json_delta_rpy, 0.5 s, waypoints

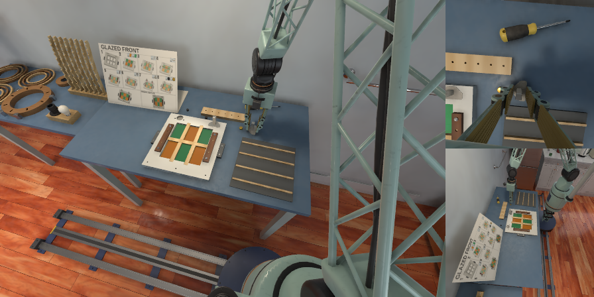R 671 224 900, 1 0 -100, -7 -100 0, 36. Base. Camera 50 227 1582, 55 14 -82, 24 -97 0

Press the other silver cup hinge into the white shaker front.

{"arm": {"position": {"x": -0.5, "y": -0.2, "z": -3.8}, "rotation": {"roll": -0.1, "pitch": 0.5, "yaw": 3.0}}, "base": {"forward": 0.1, "left": -0.1, "turn_left": 0.0}}
